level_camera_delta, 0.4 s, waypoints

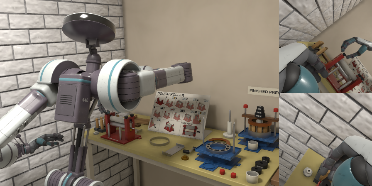R -258 492 1805, 1 100 1, -76 0 65, 30, tips 21 32 153, 34 83 155, 9 83 155. L -522 592 1545, 100 4 -6, -6 4 -100, 60, tips 21 -18 153, 30 -98 155, 6 -98 154. Base. Camera 675, -1 20 98, 100 5 0

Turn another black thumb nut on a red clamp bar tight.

R506501503500500501499t501501500i500500500m500500500 L501500501500500500499t500500500i500500500m500500500 B500500500
